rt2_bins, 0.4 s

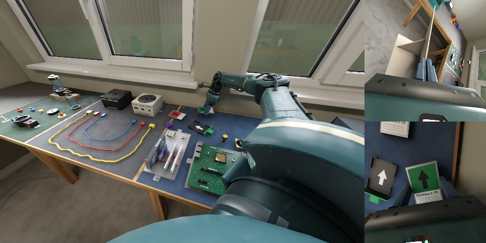R 483 -605 44, 20 19 -96, 68 -73 0, 69. L 245 545 437, 71 27 -65, 66 -56 50, 2. Base. Head -42 38. Camera 94 -58 463, 59 -52 -62, -67 -75 0

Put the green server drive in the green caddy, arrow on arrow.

0 128 128 146 128 128 128 116 128 128 128 128 128 128 254 128 128 128 128 128
